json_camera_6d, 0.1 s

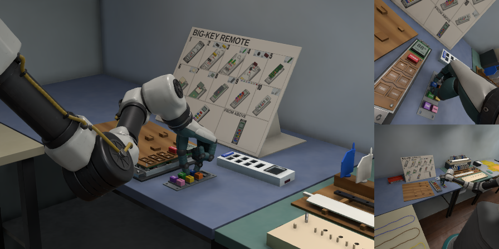R 12 104 1457, -5 96 27, 77 -14 62, 6, tips 15 31 125, 15 60 126, 6 44 71, -9 40 63, -21 39 57. Base. Camera 582, -1 -95 -32
{"arm": {"position": [0.012, 0.104, 1.457], "rotation": [-0.636, -0.241, 0.734, 0.771, -0.137, 0.623], "gripper": 0.006, "thumb": [0.015, 0.031, 0.125], "index": [0.015, 0.060, 0.126], "middle": [0.006, 0.044, 0.071], "ring": [-0.009, 0.040, 0.063], "little": [-0.021, 0.039, 0.057]}, "base": [0.000, 0.000, 0.000]}

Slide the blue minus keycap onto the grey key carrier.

{"arm": {"position": [0.012, 0.101, 1.457], "rotation": [-0.636, -0.241, 0.734, 0.771, -0.137, 0.622], "gripper": 0.008, "thumb": [0.015, 0.029, 0.125], "index": [0.015, 0.061, 0.126], "middle": [0.006, 0.044, 0.071], "ring": [-0.010, 0.041, 0.063], "little": [-0.021, 0.039, 0.057]}, "base": [0.000, 0.000, 0.000]}
